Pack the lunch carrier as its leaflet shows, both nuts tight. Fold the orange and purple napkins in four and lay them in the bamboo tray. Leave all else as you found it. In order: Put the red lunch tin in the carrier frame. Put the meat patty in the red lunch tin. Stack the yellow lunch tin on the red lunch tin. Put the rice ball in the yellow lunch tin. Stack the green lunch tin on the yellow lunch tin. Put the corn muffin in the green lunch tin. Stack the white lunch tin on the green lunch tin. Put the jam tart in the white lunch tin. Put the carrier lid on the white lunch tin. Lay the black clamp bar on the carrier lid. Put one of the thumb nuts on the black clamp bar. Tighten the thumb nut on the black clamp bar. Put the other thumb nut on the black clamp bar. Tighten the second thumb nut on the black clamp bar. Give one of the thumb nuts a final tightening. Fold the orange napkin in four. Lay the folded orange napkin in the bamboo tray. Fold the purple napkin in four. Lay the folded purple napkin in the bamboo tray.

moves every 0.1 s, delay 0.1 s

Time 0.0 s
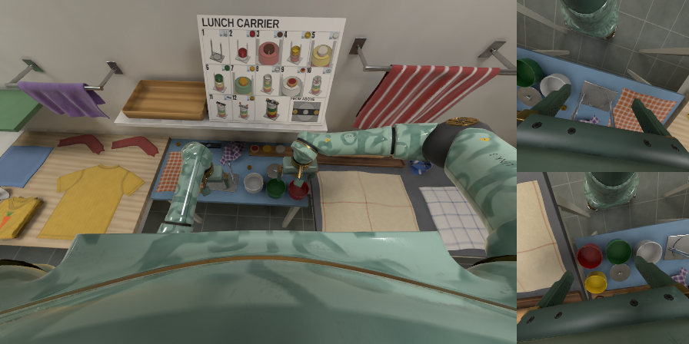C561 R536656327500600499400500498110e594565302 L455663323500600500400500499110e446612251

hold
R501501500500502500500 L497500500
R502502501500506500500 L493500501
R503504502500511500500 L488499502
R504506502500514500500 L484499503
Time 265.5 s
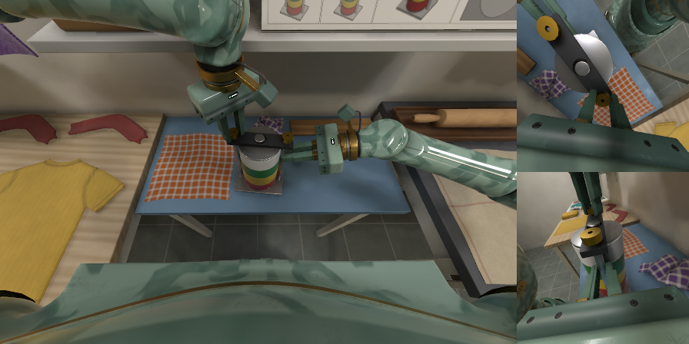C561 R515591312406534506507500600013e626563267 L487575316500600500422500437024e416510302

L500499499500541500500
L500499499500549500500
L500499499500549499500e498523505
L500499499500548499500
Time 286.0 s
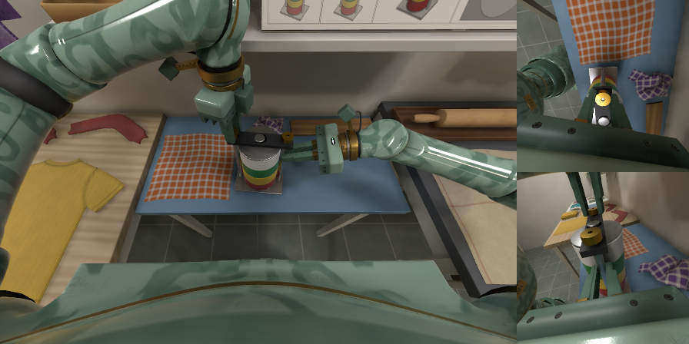C561 R515591312406534507507500600013e626563267 L487576316501600500536500593029e417540306

hold
L500499499500489500500e500498500
L500499499500469500500
L500499499500456501500e496483499
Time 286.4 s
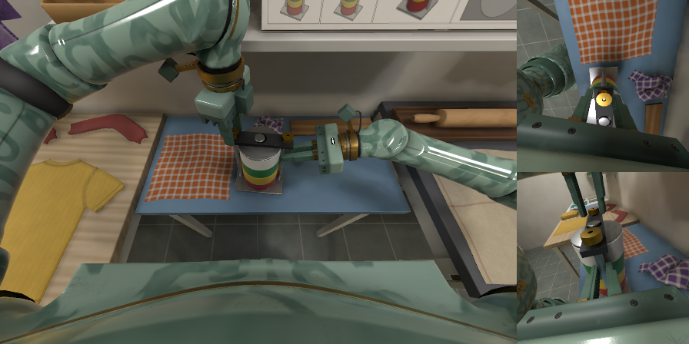C561 R515591312406534507507500600013e626563267 L487576316501600500530500595036e417540306

L500499499500452500500
L500499499500451500500
L500500499499451500500e498482499
L500499499500452500500
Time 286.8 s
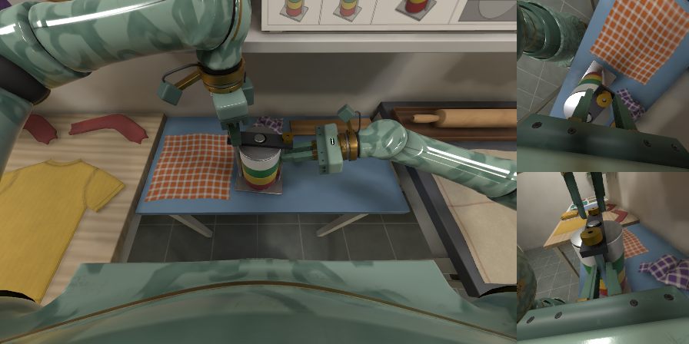C561 R515591313406534507507500600013e625564267 L487576316500600500460500592036e416531306

L500499499500452500500
L500499499500452500500e499482497
L500499499500452500500
L500499499500451500500
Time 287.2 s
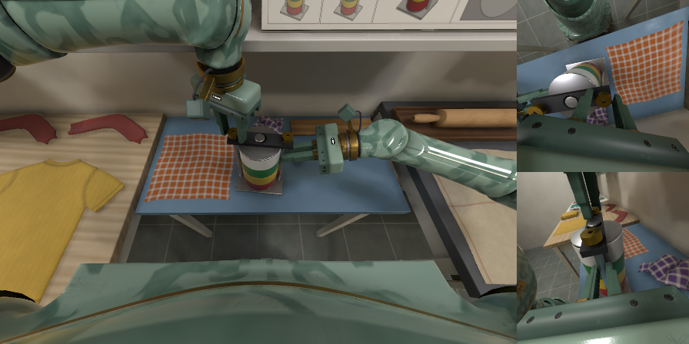C561 R515591312406534507507500600013e626563267 L487576316500600500408500540036e415523305

L500499499500451500500
L500499499500452500500e503482496
L500499498500452500500
L500499499500463500500
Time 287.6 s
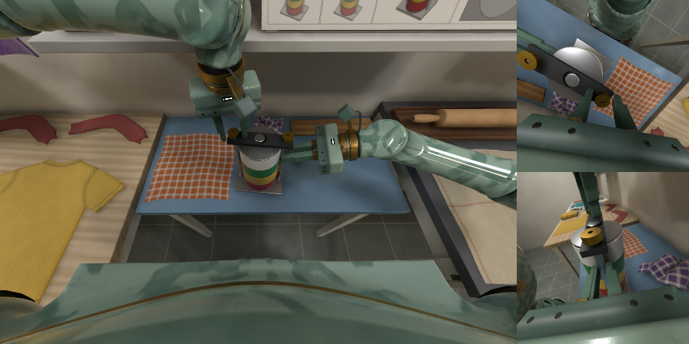C561 R515591312406534507507500600013e626563267 L487576316500600500406500467036e416514303

L500499499500483500500
hold
L500500499500500500500
hold
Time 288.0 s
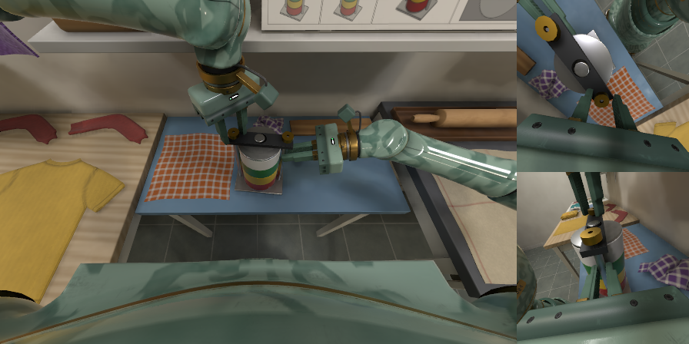C561 R515591312406534507507500600013e626563267 L487576316500600500422500437036e417510302

hold
L500499501
L501499501
hold
hold
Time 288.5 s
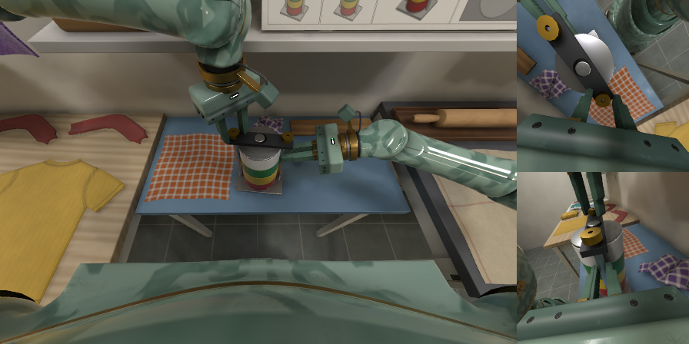C561 R515591312406534507507500600013e626563267 L488576316500600500422500437036e417510302

hold
L500500499500500500464
hold
hold
L500499500
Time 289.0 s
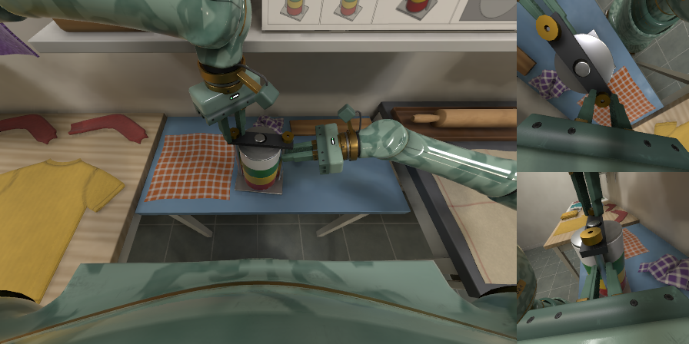C561 R515591313406534507507500600013e626563267 L488576316500600500422500437025e417510302

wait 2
L500499500500504500500
L500499500500508500500
L500499499500509500500
L501499499500509499500
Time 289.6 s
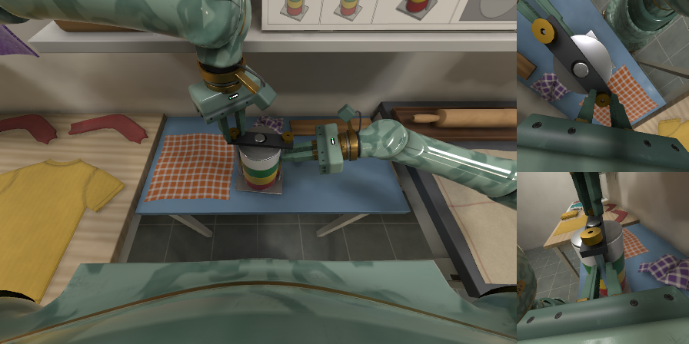C561 R515591312406534507507500600013e626563267 L487576317500600499418500443025e417510302

L501499499500510500500
L500499500500509500500
hold
L500499500501502500500
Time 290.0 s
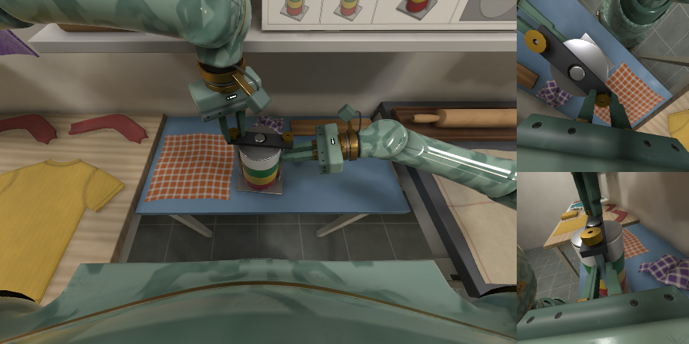C561 R515591313406534507507500600013e626563267 L487576316500600499411500454024e417512302

hold
hold
L501499500500504500500
L501499500500508500500
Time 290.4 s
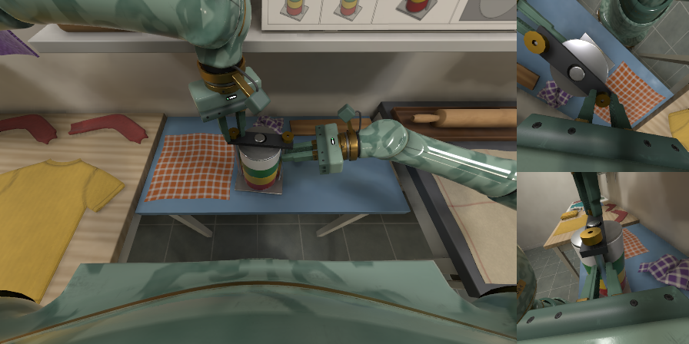C561 R515591313406534507507500600013e626563267 L487576316500600500411500455024e417512302

L501499500500510499500e498509502
L501499500500510499500
L500499499500510500500
L500499499500509500500
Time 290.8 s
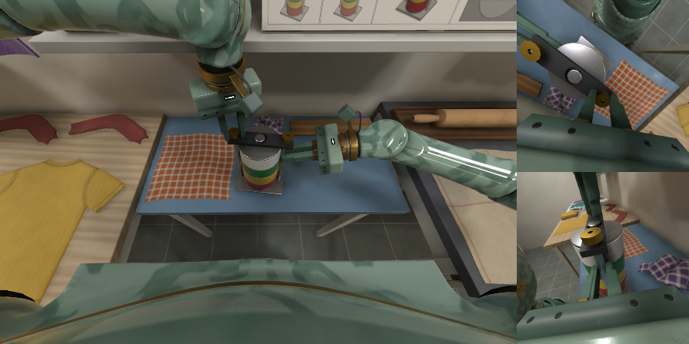C561 R515591312406534507507500600013e626563267 L488576317500600499405500468025e416515303

L500499499500506500500
hold
hold
L501499499501505500500
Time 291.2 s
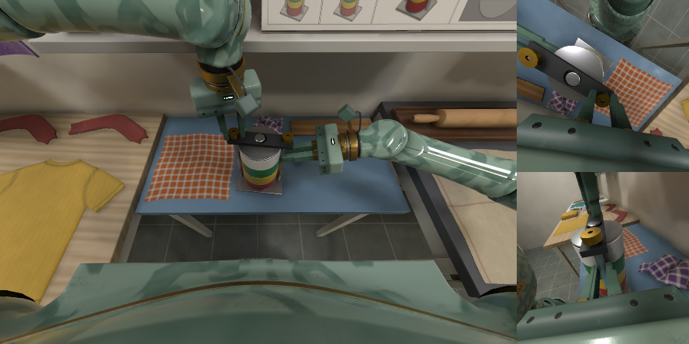C561 R515591312406534507507500600013e626563267 L487576317500600499403500474025e416515303

L501499499501508500500
L500499499500510500500
L500499500500510500500
L501499500500509500500
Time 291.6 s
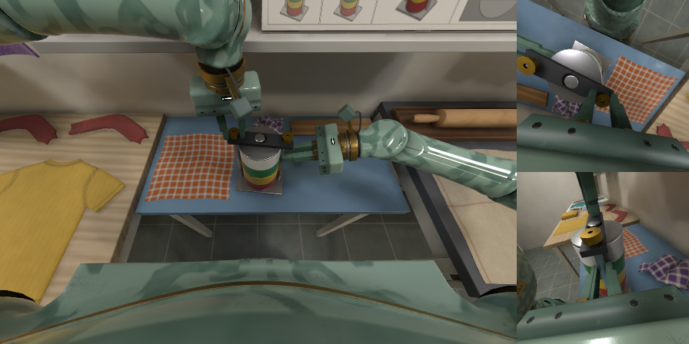C561 R515591312406534507507500600013e626563267 L487576316500600500401500483025e416516303

L501499499500509499500
hold
L501499500500502500500
hold
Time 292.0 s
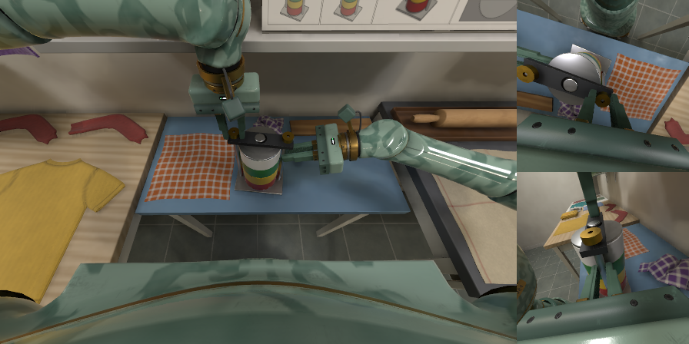C561 R516591312406534507507500600013e626563267 L487576317500600500400500495025e416518304

hold
R499499498500500500525 L501499500500500500515
hold
hold
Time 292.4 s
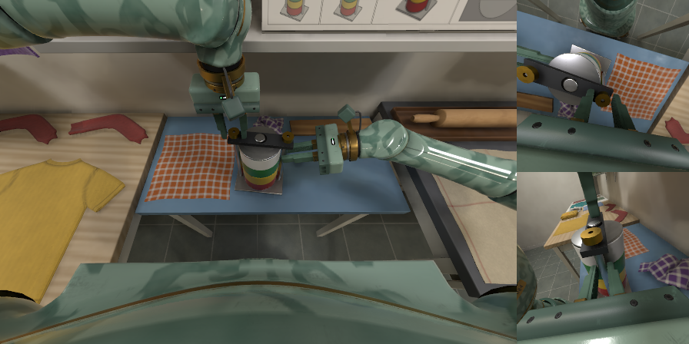C561 R515591312406534507507500600017e626563267 L487576317500600499400500495032e416518304

R500500500 L500500499
hold
hold
hold
R502499499 L499499498
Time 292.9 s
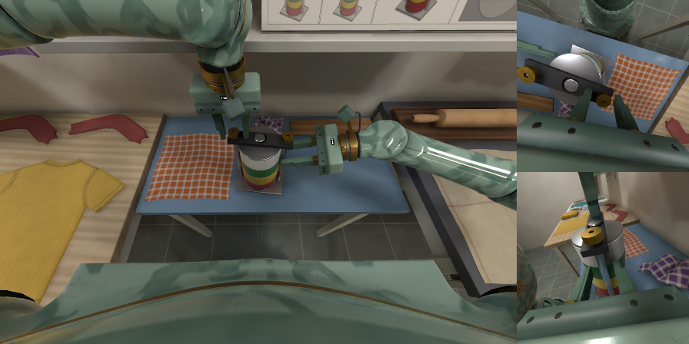C561 R515591312406534507507500600038e625564267 L488576317500600499400500495040e416518304

R505498499 L499499496501499500500
R508498499 L500499493
R510497499 L500499492500499500500
R511496499 L500499492
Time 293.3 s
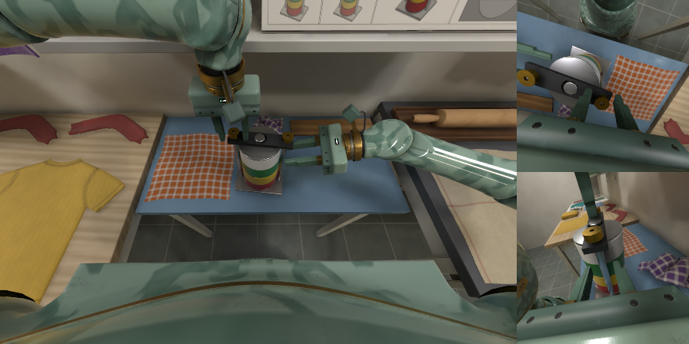C561 R518591312406534507507500600038e627563266 L488576315500600500400500494040e416517304

R510496498501499498500 L500500492500499500500
R509495497503498493500 L499500491
R509493497504498487500 L499499491500499500500
R509492497504497484500 L498499492500499500500
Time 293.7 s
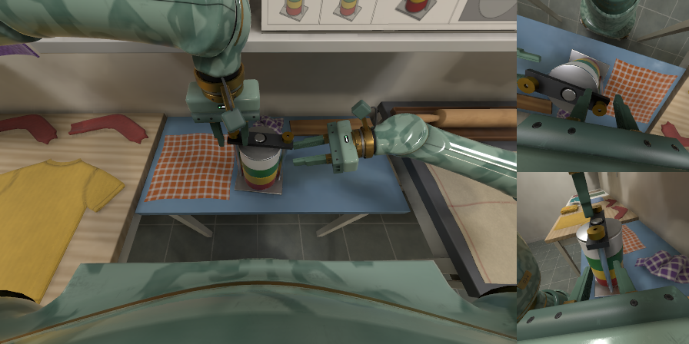C561 R522589311408538506506498600038e629559264 L487576312500600500400500493040e415516303

R508491497504497484500 L497499492500498500500
R506491497505496485500 L497499494500495499500
R505492497506494487500 L498499495499491497500
R503493497507492489500 L498499495499488496500
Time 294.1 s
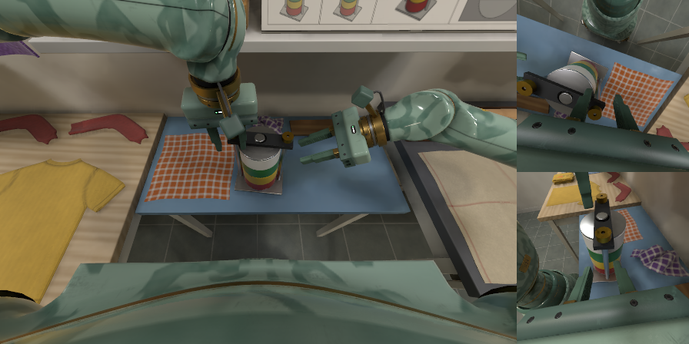C561 R526585310421560505498489599038e630551267 L486576308501600500401501487040e414515302

R502494496507489490500 L497500496499488497500
R501495496507488490500 L496500496499488497500e488502496
R501495497507488490500 L496499496499487496500e489504496
R500495497507489490500e493488515 L495500496499487496500
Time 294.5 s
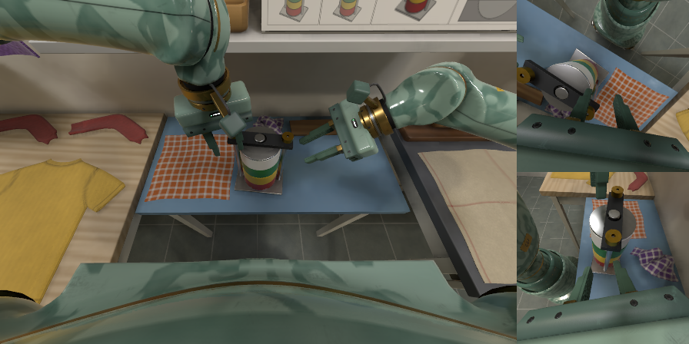C561 R527583309430572500479479596038e628548272 L485576307507600499405507468040e409515301

R500495497507489490500e493488514 L496500497499487496500
R500494497508488491500 L496500497499488496500
R501494497508488491500 L496500497499488497500
R501494498507489490500 L496501498499487497500
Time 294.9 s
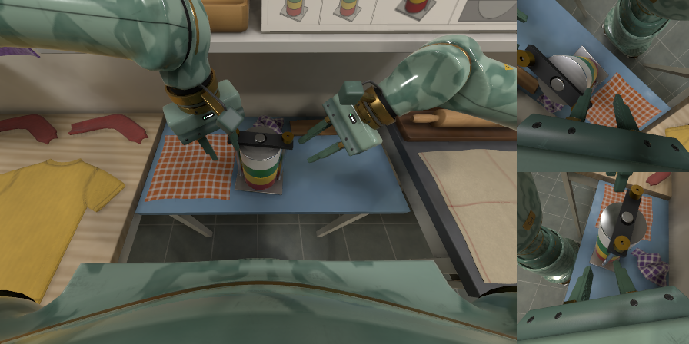C561 R527581308442581498459473587038e625543278 L483576305513599500414511450040e404516298

R500494498507489490500 L496501498499487496500
R500495497507489490500 L496501498498489494500
R500495497507489491500 L496502498498491492500
R500495498507488491500 L497503499497491491500
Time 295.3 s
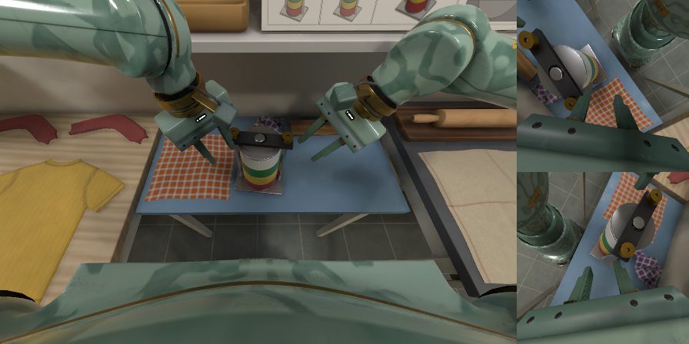C561 R527579307455589499441471576038e621538284 L481577305521598501426516435040e399517295

R500495498507488490500 L497503499497491491500
R499496498507488491500 L497503499497491491500
R499497498506487492500 L498503499497491491500
R499497498504486494500 L498503500497492491500
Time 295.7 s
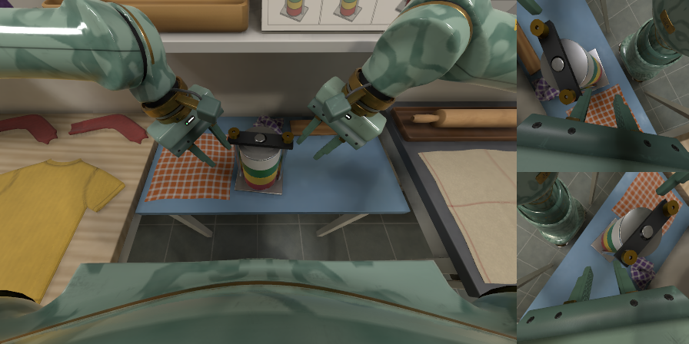C561 R527577306468595501424473560038e616532289 L480578305534594500438523425040e391522291

R499498498503485495500 L498504500497492491500
R498498498503484496500 L498504500497491491500
R498499498502484496500 L497503500497491490500
R498499498502484496500 L497503500497491490500
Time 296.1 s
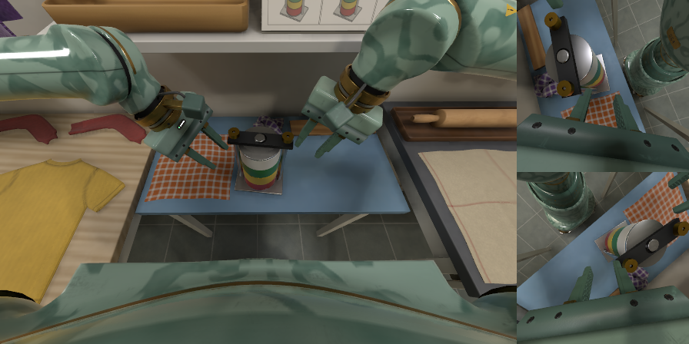C561 R527576306474597500412476541038e612529292 L479580305545589501451526417040e384528285

R499499498502485496500 L497503500497491491500
R499499498502485496500 L498503500497491491500
R498499498502484496500 L498503501497491491500
R497499498502484496500 L498504501497491491500
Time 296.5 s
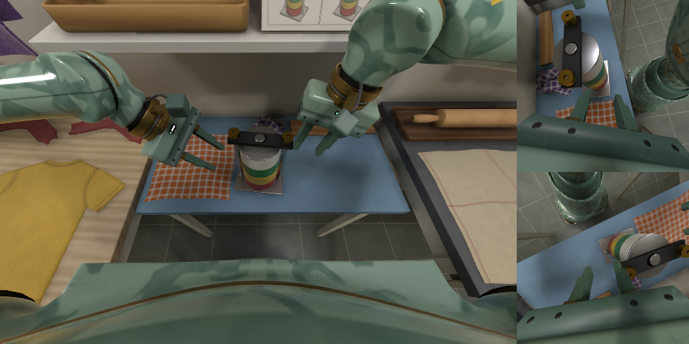C561 R526576305481598497403482515038e608526295 L478582305559581505469528409040e378534278

R498499499503484496500 L498504501497492490500
R498500499503484496500 L498503502497492490500
R498500499502485496500 L498503503496493491500
R498500499502485496500 L499504504494496491500
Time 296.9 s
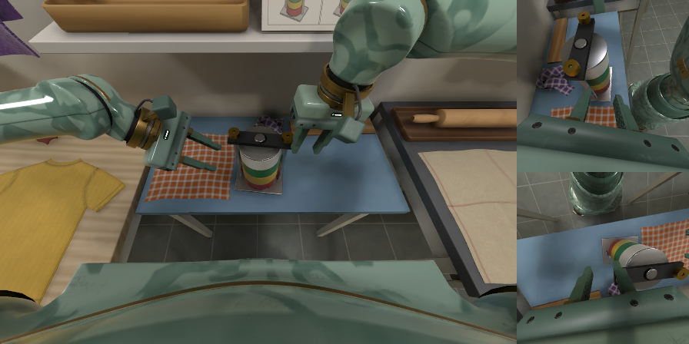C561 R525576305488599497401488490038e604522297 L477583306569571509485527405040e373538272

R498499500502484496500 L499505504492499490500
R498499500502484496500 L500506505492500489500
R499500500502484496500 L500506507492499490500
R499500500503484496500 L500505507492499490500
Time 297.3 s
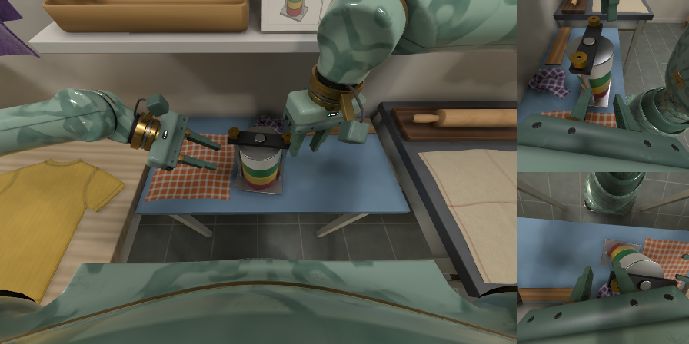C561 R524576305494600497405493469038e600519299 L477586308578562504490519402040e372543268

R498500501503485496500 L500505506492500490500
R496499502502489497500 L501505506491500490500
R494499503501493499500 L502504507491499490500
R493500504500496500500 L503504507493500491500
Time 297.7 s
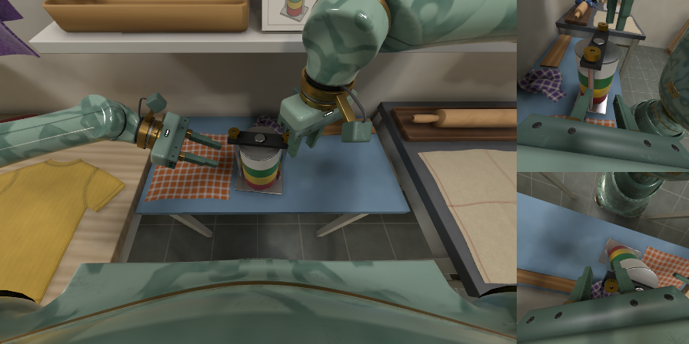C561 R523576306500600500415500448038e596515300 L477589312588548496493505400040e373548268

R494501506500498500500 L504504507496501493500
R494501507500498500500 L505502507498501495500
R494500507500498500500 L506502506499502496500
R494500507500498500500 L508502505500502497500
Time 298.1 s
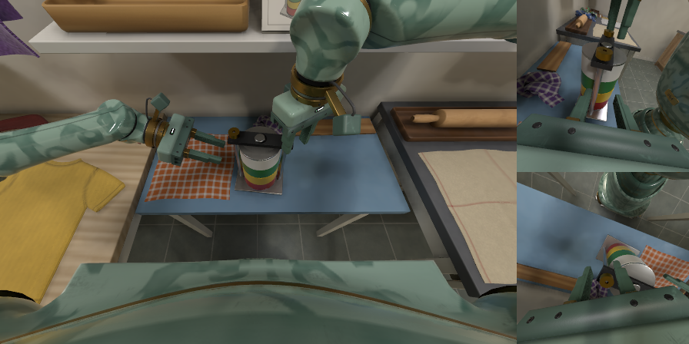C561 R520576309500600500417500444038e592515302 L479590315592538493492500400040e375554270

R494501507500498500500 L508501505500502497500
R496500506 L506500504e507511505
R497500504500499500500 L504500504500501499500
hold
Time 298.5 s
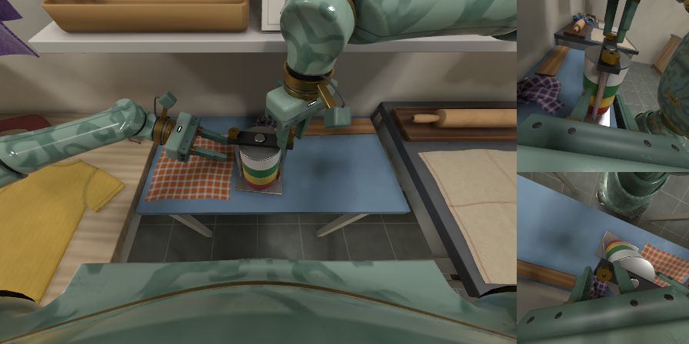C561 R518577312500600500418500442038e590515303 L482591317593535490489500401040e378558273

L501500500
R500499500
hold
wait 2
L501499499500500500490
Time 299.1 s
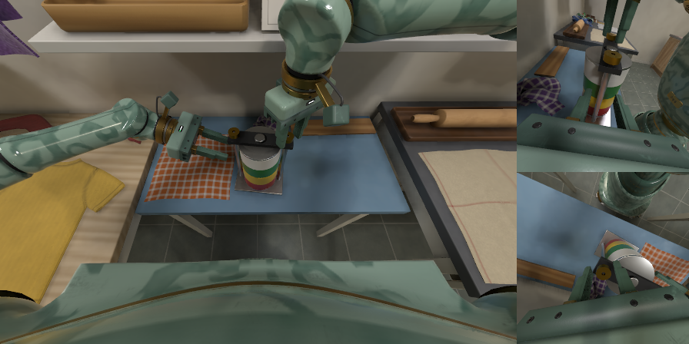C561 R518577312500600500419500442038e589515303 L482591318593534489489500401040e379558274

L503500499e502506499
R500500500 L505500499e503509500
R499500501 L506500499e504507502
L507500500
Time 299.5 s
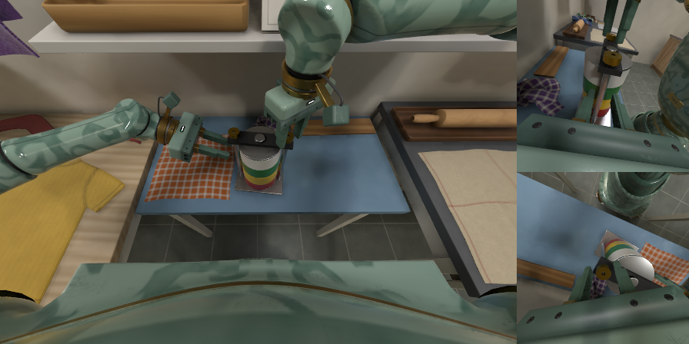C561 R518577312500600500419500442038e589515303 L483591317593534489489500401030e380560274

R499500501 L507500499500500499500
L507500499
R499500501 L507500499
L506500499
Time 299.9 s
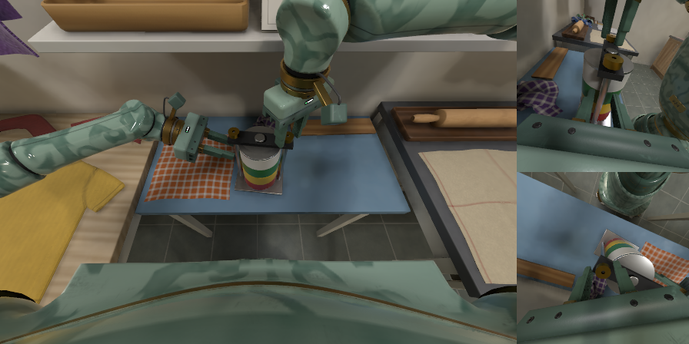C561 R517577313500600500419500442038e589515303 L486591317594534489488500401030e381562275

L504500499
hold
hold
hold
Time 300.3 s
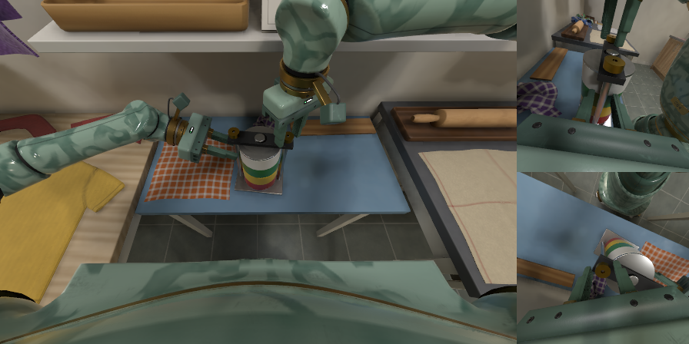C561 R517577313500600500419500442038e588515303 L488591317594534489488500401030e382562276

R500499500500500500462 L500499499500500500470
hold
hold
hold
